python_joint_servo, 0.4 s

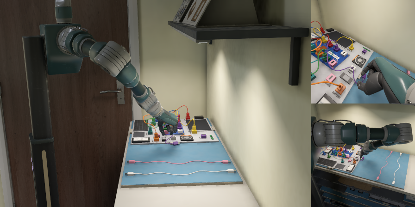R joints 61 79 -107 116 7 -27 108, 430 -270 72, 6 33 -94, 98 -19 0, 10, tips 15 29 124, 15 65 125, 6 44 75, -10 40 66, -21 39 60. Torso joints 856. Camera -222 -1780 593, 36 91 -23, 93 -37 -3
arm.servo_j([1.059, 1.387, -1.860, 2.020, 0.128, -0.473, 1.877])
arm.gripper.move(0.010)
arm.move_thumb(0.015, 0.029, 0.124)
arm.move_index(0.015, 0.065, 0.125)
arm.move_middle(0.006, 0.044, 0.075)
arm.move_ring(-0.010, 0.040, 0.066)
arm.move_little(-0.021, 0.039, 0.060)
torso.move(0.856)

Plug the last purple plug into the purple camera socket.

arm.servo_j([0.916, 1.392, -1.772, 2.046, -0.109, -0.529, 2.245])
arm.move_ring(-0.010, 0.040, 0.067)
